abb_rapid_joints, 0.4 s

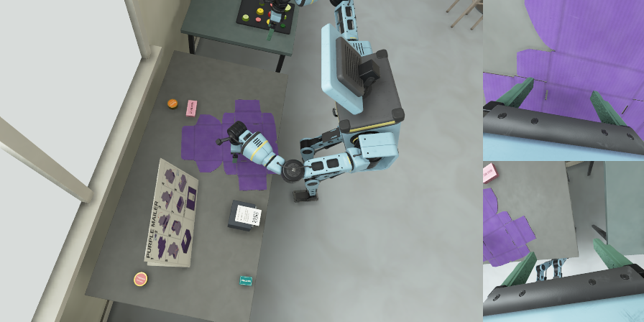R joints 24 113 12 101 119 -83 26, 440 -474 299, 15 13 -98, -18 -97 -16, 110. L joints 105 14 -78 61 74 -92 45, 625 107 61, 0 1 -100, 0 -100 -1, 110. Torso joints 389. Base. Camera 739 754 1464, -10 -38 -92, -100 3 9
T_ROB_R: MoveAbsJ [24.2,113.1,12.4,101.2,119.3,-82.5,25.8], vmax, fine, tool0;
T_ROB_R: g_MoveTo 110.0;
T_ROB_L: MoveAbsJ [105.0,13.9,-78.2,60.9,74.4,-91.7,45.4], vmax, fine, tool0;
T_ROB_L: g_MoveTo 110.0;
Set_torso [389.4];
Set_base [0.0,0.0,0.0];

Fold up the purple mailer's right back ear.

T_ROB_R: MoveAbsJ [38.2,99.6,-2.6,102.5,112.9,-77.4,26.1], vmax, fine, tool0;
T_ROB_L: MoveAbsJ [104.8,13.9,-78.2,60.7,74.3,-91.6,45.3], vmax, fine, tool0;
Set_base [0.0,0.1,0.0];
